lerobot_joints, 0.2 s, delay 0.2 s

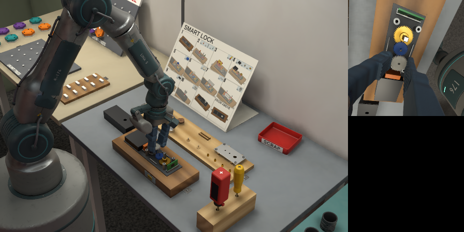R joints 22 27 126 -2 35 -99, 394 -154 95, -14 3 -99, -97 18 14, 28. Torso joints 249. Camera -527 -959 1158, 63 49 -61, 61 -79 -1
{"j1.pos": 22.1, "j2.pos": 27.5, "j3.pos": 125.5, "j4.pos": -2.3, "j5.pos": 35.1, "j6.pos": -99.3, "grip.pos": 31, "t1.pos": 249.4}

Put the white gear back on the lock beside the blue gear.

{"j1.pos": 21.9, "j2.pos": 29.1, "j3.pos": 125.5, "j4.pos": -2.3, "j5.pos": 33.4, "j6.pos": -99.0, "grip.pos": 0, "t1.pos": 249.4}
